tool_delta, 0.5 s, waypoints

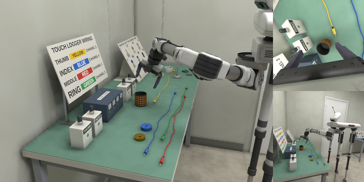R 50 428 1297, -29 92 27, 80 38 -46, 110. Base. Camera 563, 0 35 94, 100 1 0

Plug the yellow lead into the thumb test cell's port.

R542512513469476490500 B500500500
